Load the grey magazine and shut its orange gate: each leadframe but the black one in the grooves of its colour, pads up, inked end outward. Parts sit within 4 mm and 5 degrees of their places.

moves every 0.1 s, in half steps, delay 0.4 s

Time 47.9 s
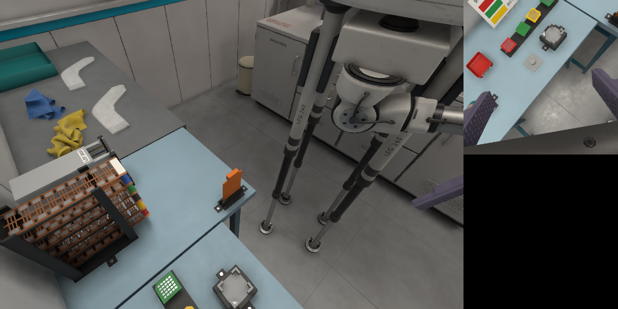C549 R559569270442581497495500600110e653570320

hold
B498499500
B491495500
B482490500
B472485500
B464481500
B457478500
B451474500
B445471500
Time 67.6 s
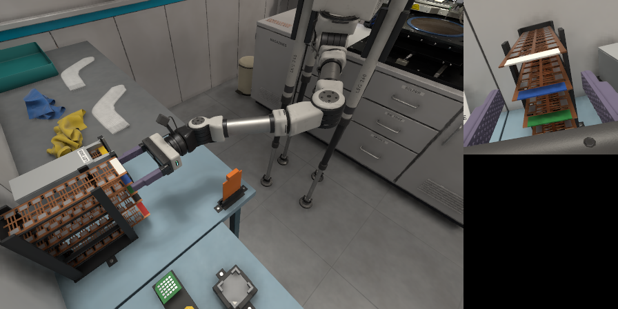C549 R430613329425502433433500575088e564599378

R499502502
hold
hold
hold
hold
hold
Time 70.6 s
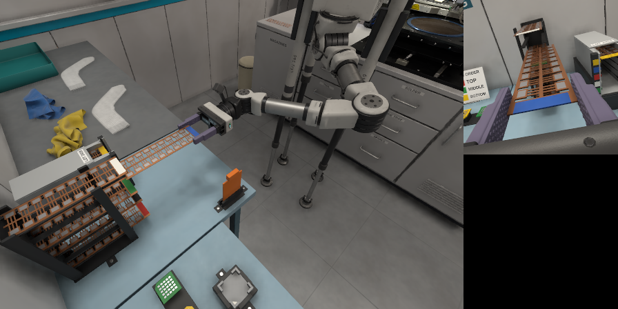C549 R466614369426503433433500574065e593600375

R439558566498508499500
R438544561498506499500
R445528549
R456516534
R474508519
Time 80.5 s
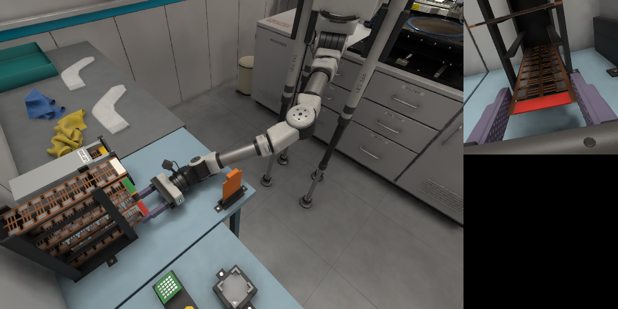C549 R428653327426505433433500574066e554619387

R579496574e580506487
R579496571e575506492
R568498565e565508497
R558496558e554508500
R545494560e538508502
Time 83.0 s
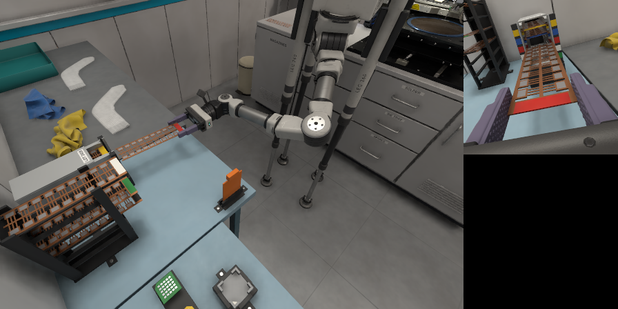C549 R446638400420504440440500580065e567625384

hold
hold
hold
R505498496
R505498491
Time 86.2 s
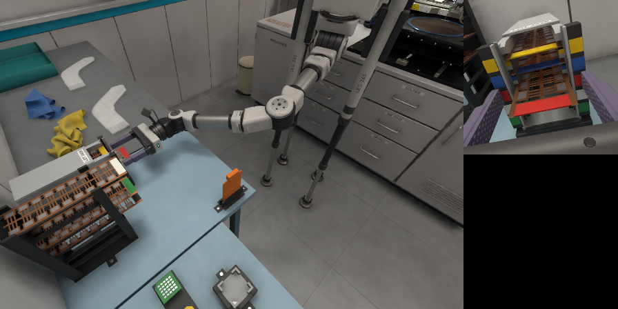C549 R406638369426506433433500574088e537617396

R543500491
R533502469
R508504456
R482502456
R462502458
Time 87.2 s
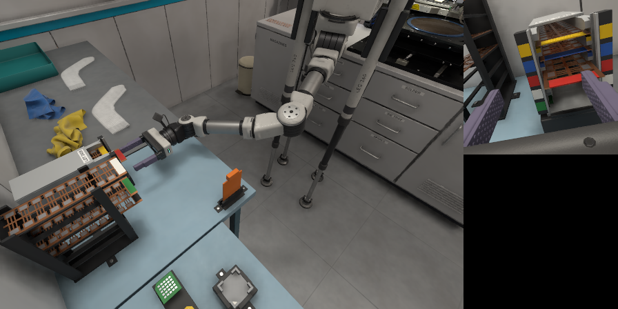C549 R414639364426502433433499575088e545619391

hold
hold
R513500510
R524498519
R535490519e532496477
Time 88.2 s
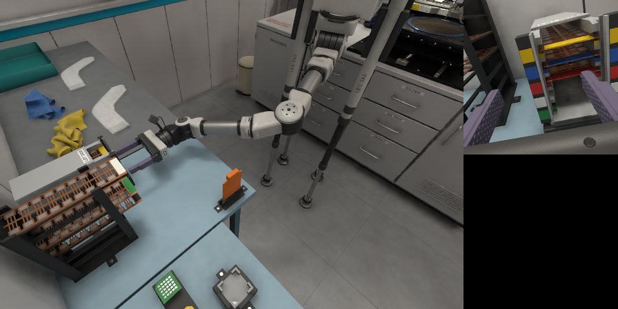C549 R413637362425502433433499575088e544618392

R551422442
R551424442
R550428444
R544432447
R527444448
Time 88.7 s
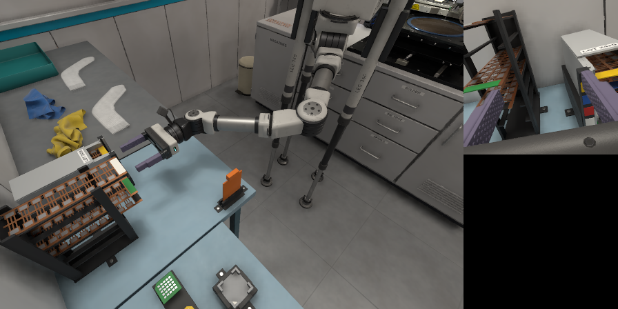C549 R426621351426502433433500574088e557611383

R502462450
R474480450
R456492453
R458500461
R468502471
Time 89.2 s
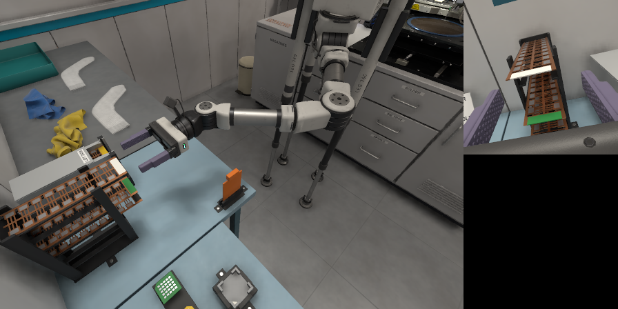C549 R436604337425502433433500575088e570600377

R484502484
hold
R500500500
hold
R499500502500500500471
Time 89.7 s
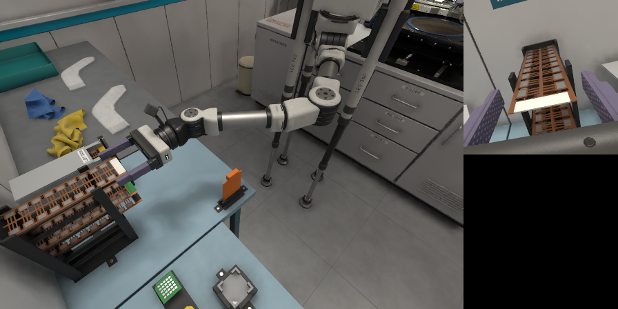C549 R427603326425502433433500575088e561597379

hold
hold
hold
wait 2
R502500501
R512498512
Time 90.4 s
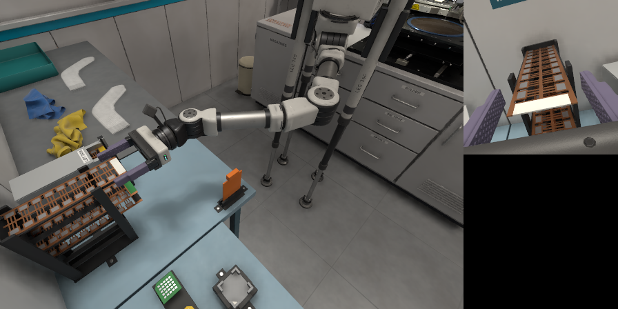C549 R427603326426502433433500575079e560597379

R527496525500500500490
R550494544e557492483
R568494562
R579494571
R581496575
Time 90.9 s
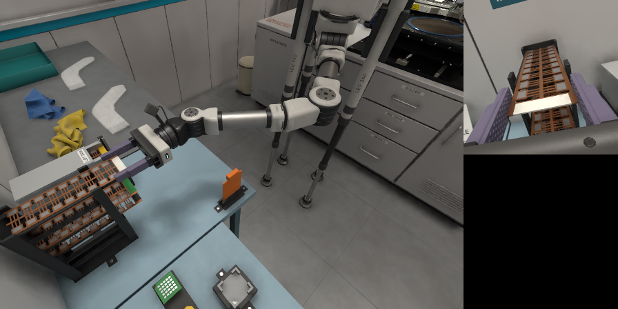C549 R428603328425502433433500575066e561597379

R583496576
R579496574
R567498566
R554500558
R543504564
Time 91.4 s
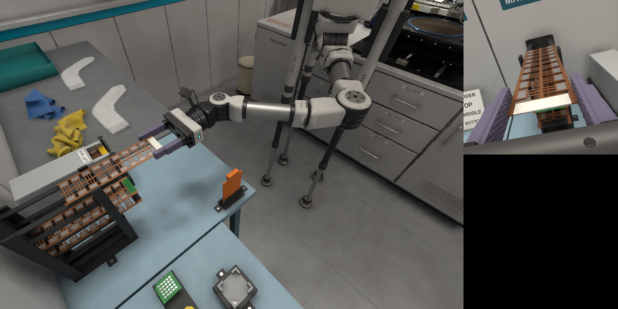C549 R447602345426503433433500575065e579597375

R536510576
R527524586e499518502
R517538587499502502500
R496558577499504502500
R476576563500506500500
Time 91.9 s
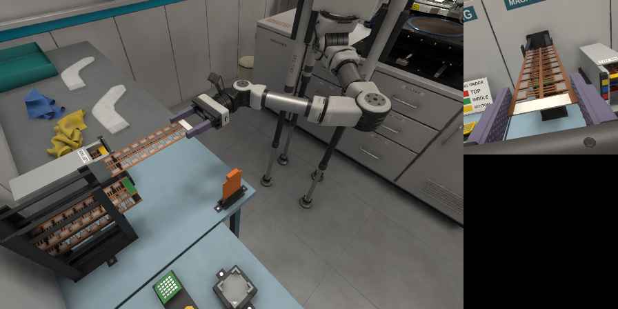C549 R463602363425503433433500575065e593598374

R462590552500506500500
R457594549500506500500
R456594550498508499500
R456588550
R451572547500504500500
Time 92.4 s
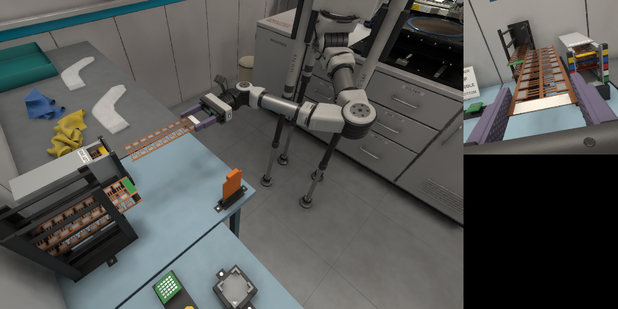C549 R463616382424503436436500576065e588607376

R448556543
R459536534501502498500
R468522525
R483508513
hold
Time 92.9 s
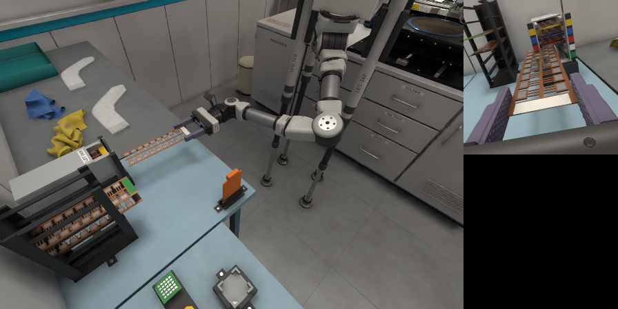C549 R451639395421503439439500579065e574622381

hold
R499498495499500502500
R495496490
R489496487
R487496487
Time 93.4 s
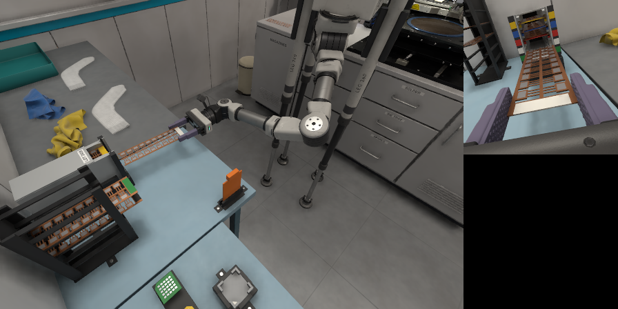C549 R445643400420504440440500580065e566625385

R484498488
R484500488
R490500494
hold
hold
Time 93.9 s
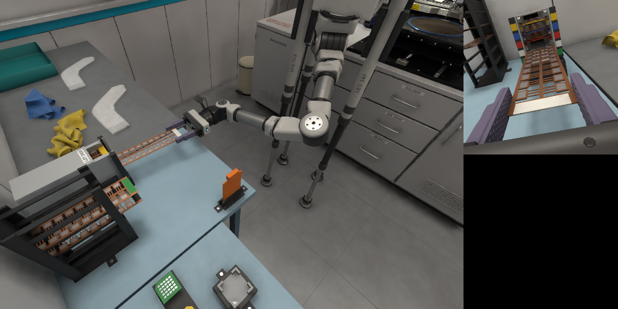C549 R443642397420503440439500580065e565625385

hold
R504500498
R504500493
R499500490
R489498487
R473498486500494500500
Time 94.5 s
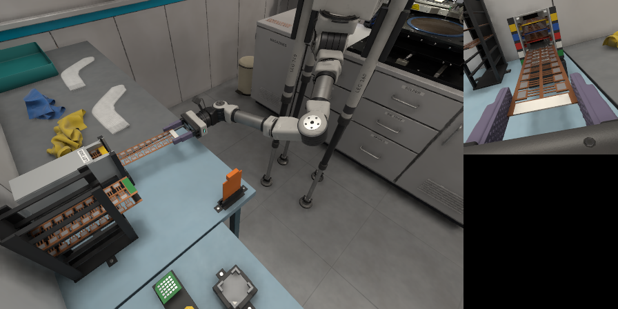C549 R441642396420503440440500580065e564624385

R456500483499490502500
R436502471499486502500e434496524
R422500455499488502500
R418498442
R421500434500498500500
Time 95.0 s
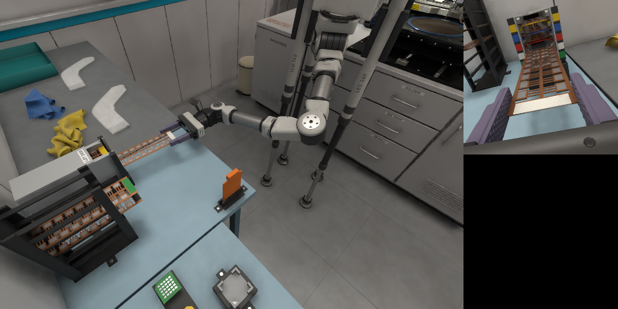C549 R437642393421503438438500579065e563624385

R423498430
R427498435
R442498449
R459498464
R479498480
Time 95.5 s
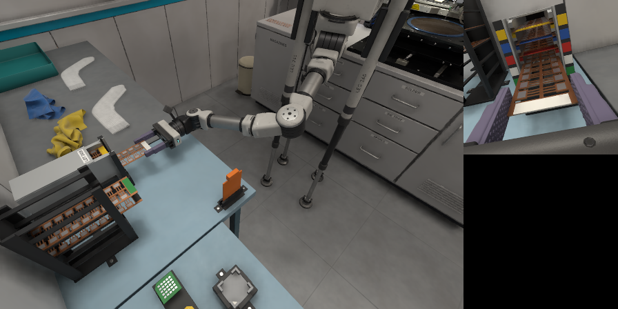C549 R417643379426502433433500574065e547622392

R492498493
hold
hold
R502500501500500500523
hold
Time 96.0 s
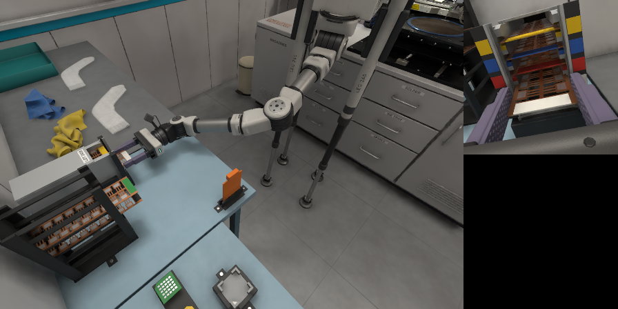C549 R406643369426502433433500574065e537619398

hold
hold
hold
hold
R502500501
R515502514
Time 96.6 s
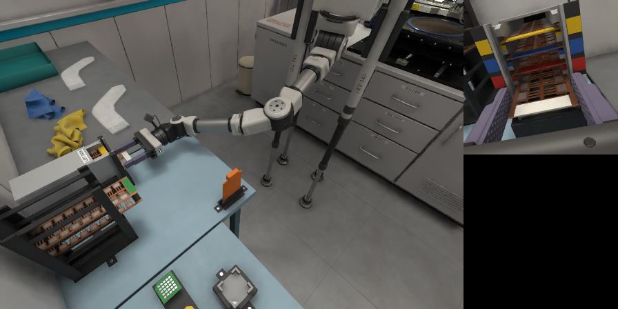C549 R406642369426503433433500574075e537619397

R530502527
R541502529e531504479
R545502518
R543504491
R534504467
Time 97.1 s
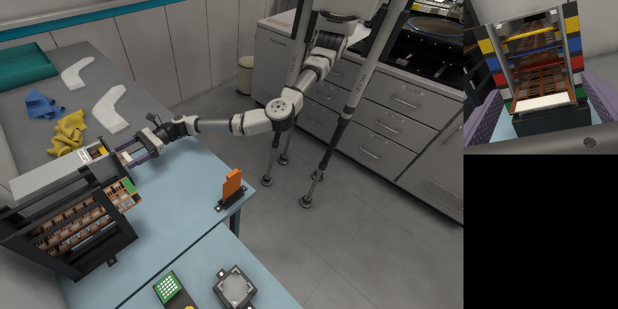C549 R408643371426502433433500574088e538619397

R508502456
R482502456
R463502457
R456500457
R464498467
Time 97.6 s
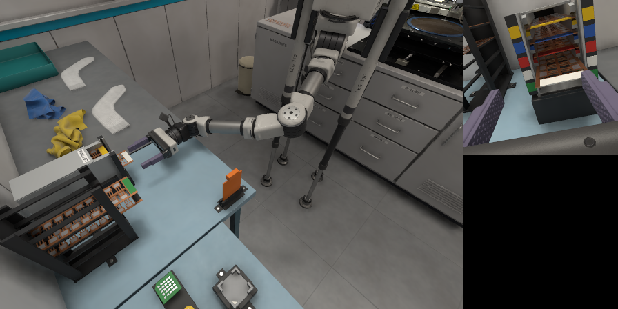C549 R418643370426502433433500574088e547621391

R477500479
R489500491
hold
hold
hold
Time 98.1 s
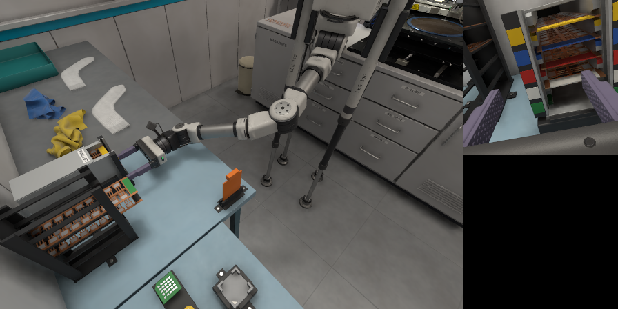C549 R409644359426502433433500574088e541619394

R511500509
R524500519
R537494516
R544484501
R550470474e550482463
R552458452e557472460
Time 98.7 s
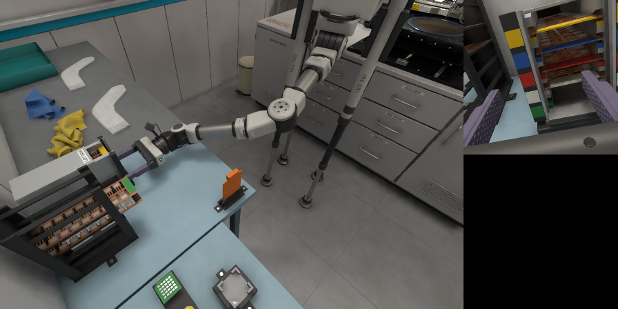C549 R409643359426502433433500574088e540619395

R557450436e564468459
R560448431e569466462
R563448430
R559450433
R537458438
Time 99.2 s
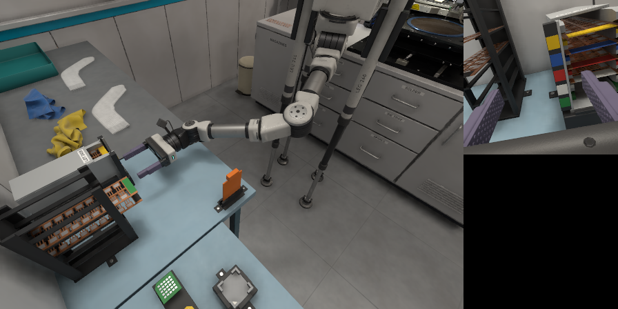C549 R421638356426502433433500574088e552616387

R512470442
R479486445
R459496447
R457500460
R468500471
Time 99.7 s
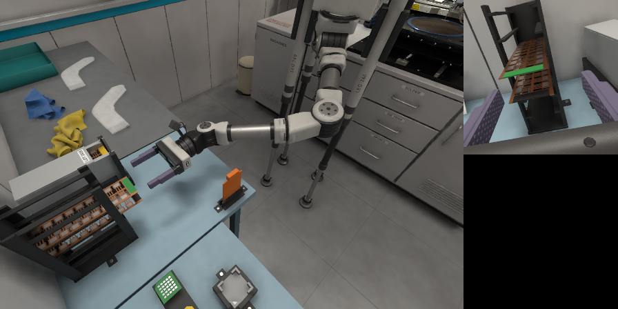C549 R435625339426502433433500574088e568608379

R482502487
hold
R500500500
hold
R500500500500500500471
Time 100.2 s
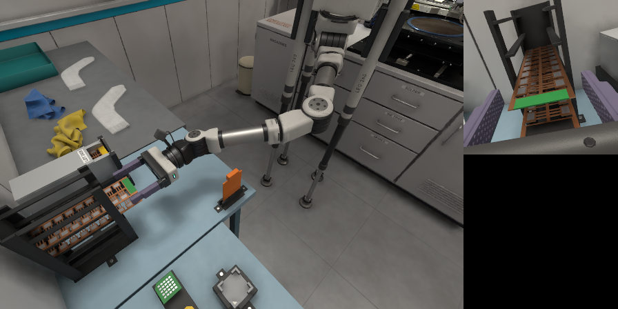C549 R427623327426502433433500574088e559606381

hold
hold
hold
hold
hold
R502500501
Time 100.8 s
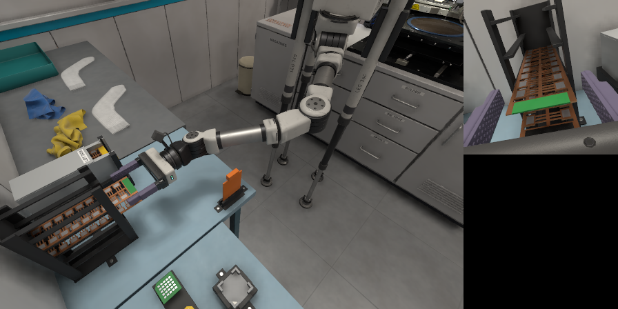C549 R427623326426502433433500574082e558606381

R513498510
R528496524500500500490
R550494544
R570492563e576496478
R580494572e584498481
R583496576e583502487
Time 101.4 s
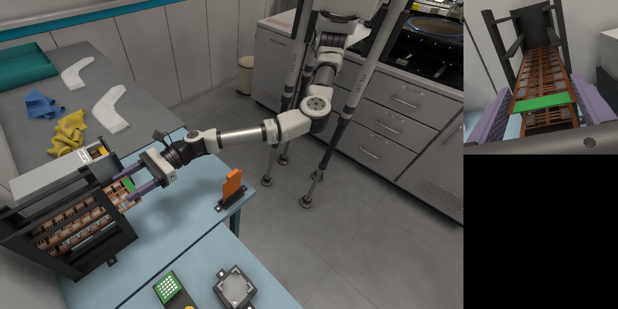C549 R428623327426502433433500574066e559606381

R583496576e577506493
R579496574e570504496
R567498566
R553500560
R542506565
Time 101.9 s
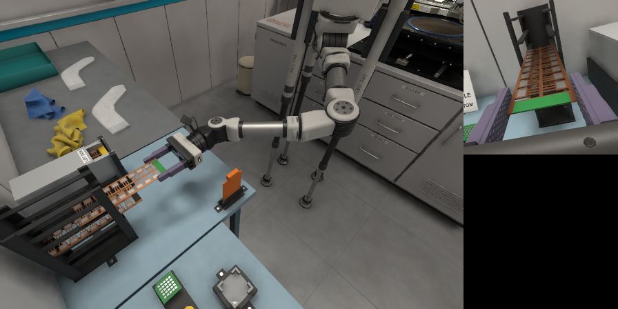C549 R446622343426503433433500574065e579606376

R536510580
R525522590
R511534593499502502500
R483552586499506502500
R460566574500508500500
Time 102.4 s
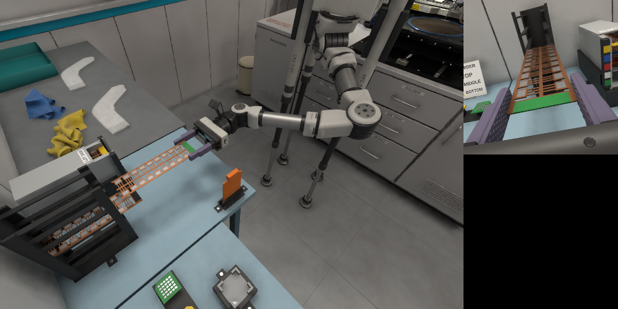C549 R463622361426503433433500574065e593608376

R448574567500510500500
R442572565498510499500
R441560560
R442546554500504500500
R452528541
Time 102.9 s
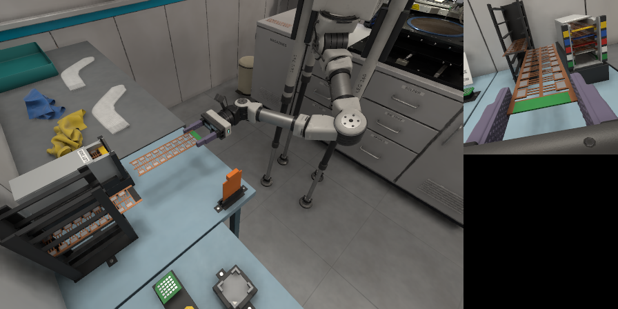C549 R462633383424503436436500576065e586618379

R465514528
R483506513
R495502504
hold
hold
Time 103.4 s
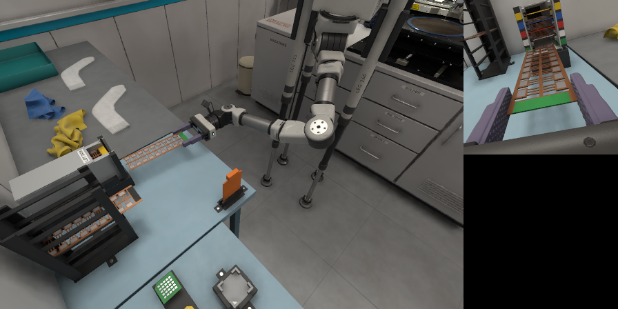C549 R448647398420503440440500580065e569629385

R497498493
R493498489
R488498486
R487500487
R484500488
R485498491
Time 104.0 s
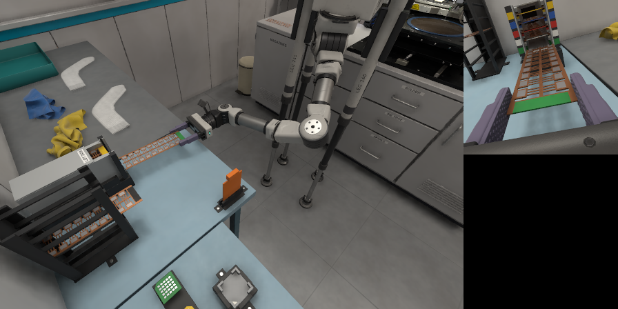C549 R445648399420503440440500580065e567629387

R490498494
hold
hold
hold
R505500496
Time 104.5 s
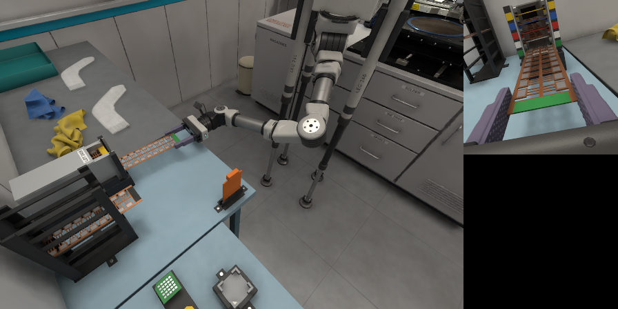C549 R441648396420503440440500580065e565628387

R505500491
R499500490
R488500488
R472500488500492500500
R455500485500488500500
R436500471500486500500e434494524
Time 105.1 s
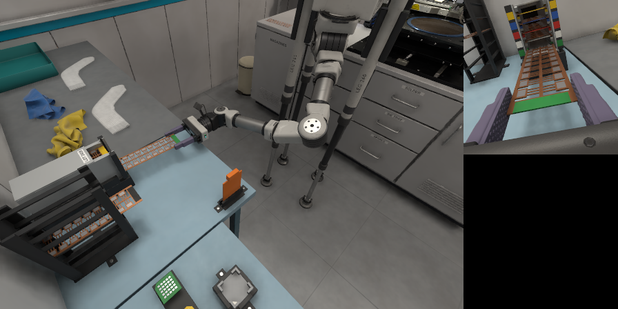C549 R441648395420503440440500580065e566628386

R422498455499488502500
R418498442
R421498434
R423498430500500500500
R427498435
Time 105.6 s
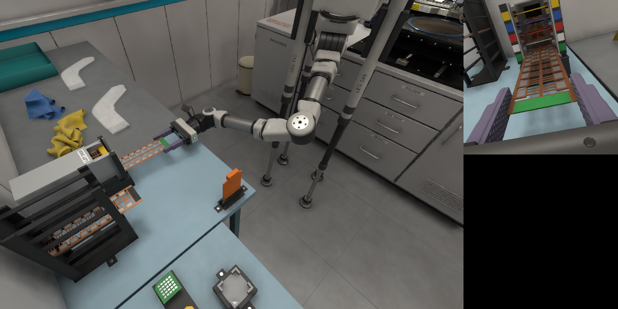C549 R430648389425503434434500575065e556628390

R440498448
R459498464
R479498480
hold
hold
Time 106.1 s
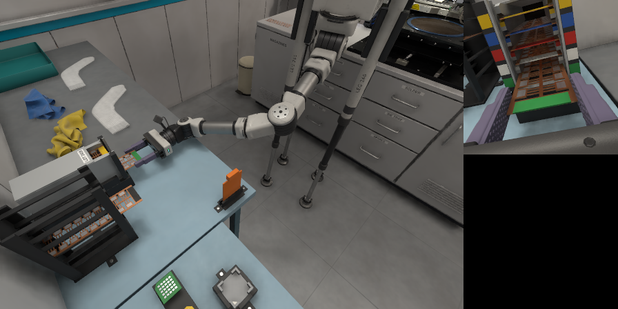C549 R409648372426503433433500574065e541624397

hold
R500500500500500500523
hold
hold
hold
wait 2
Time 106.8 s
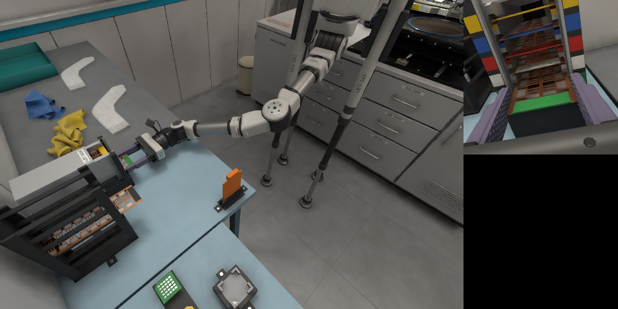C549 R405648369426503433433500574065e536622400

R509500508
R524498522
R537498527e532504477
R544500524499502502500e539504474
R544502505
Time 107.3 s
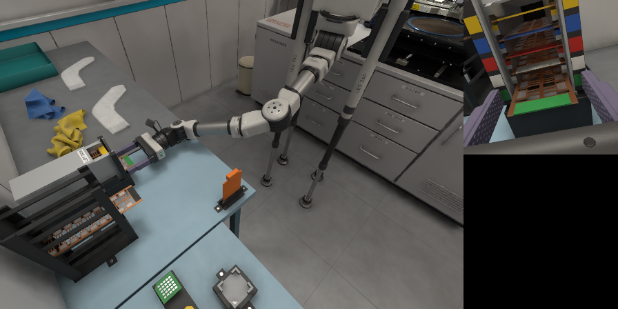C549 R406648369426503433433500574088e536622400

R541504478500500500500
R522502460
R496502456
R470502456
R456500457
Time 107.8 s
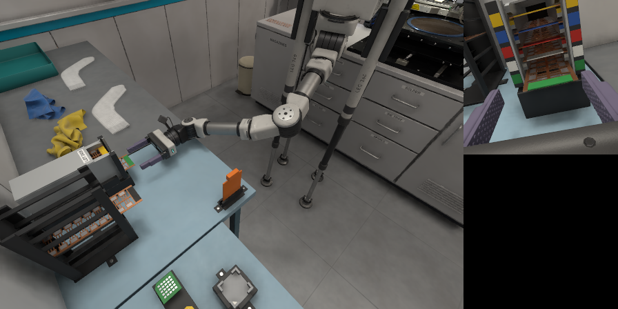C549 R416648373425502433433500575088e544624394

R458498461
R470498473
R483500485
hold
hold
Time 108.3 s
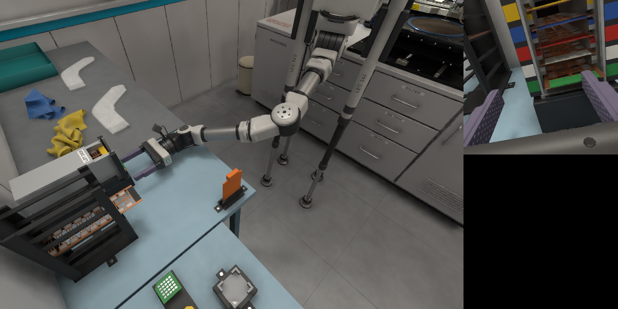C549 R411648361426502433433500574088e543622394

hold
R513498510500500500478
R522496525502498501500
R522486546508496502500
R514474562516492505500
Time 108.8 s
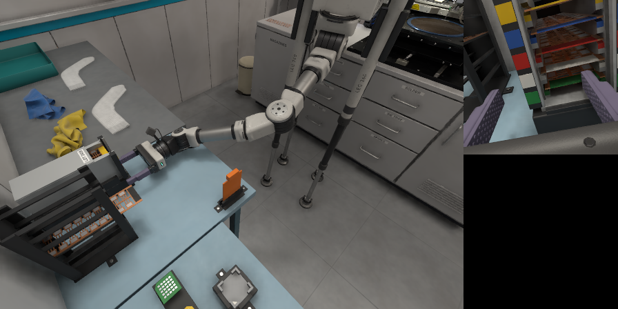C549 R408648359426502433433500574088e539621397

R502468567525486506500e483494509
R493468566530482504500
R496470556531478500500
R507476546530476497500
R517482534528476496500
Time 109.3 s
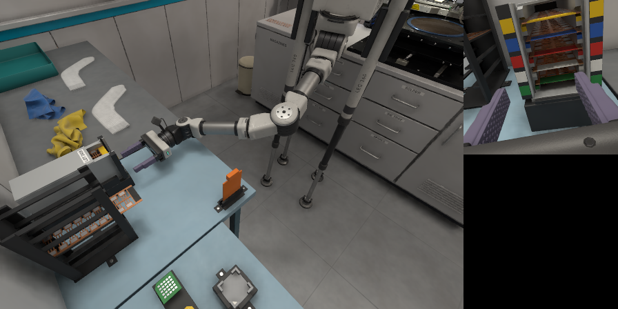C549 R412645369428506431430492571068e542622395

R528486524529476494500
R536486514528474491500
R543488507525474489500
R549490497523472488500
R557492487525472489500
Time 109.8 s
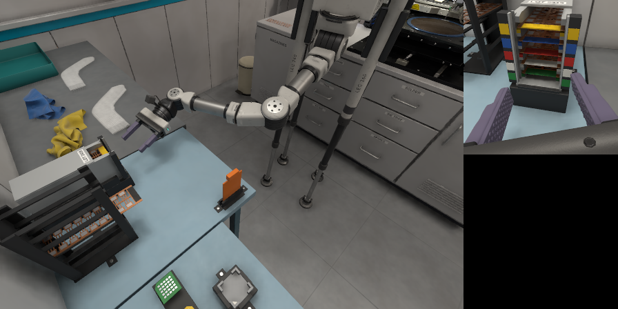C549 R414638382444527422417476551066e534620400

R561490481525472489500
R567490475523472488500
R570490470523472488500
R572490466523470488500
R574490463524470491500
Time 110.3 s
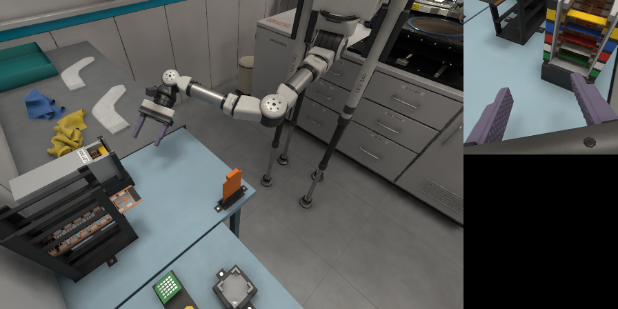C549 R427635382467551420406476524066e532619401

R578488460523470493500
R580488457523470493500e530472466
R581486455525470494500e541432448
R583484452524470496500e555412440
R587484452524470498500e561418446
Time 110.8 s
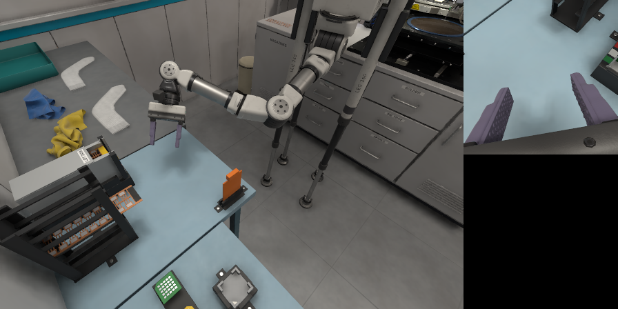C549 R446632373492569428402483494066e535617398

R587486452526470499500e564438457
R587484452525470501500e564450464
R587484452524470503500e568460469
R589482453523470505500e566464472
R588482455524472507500e572456473
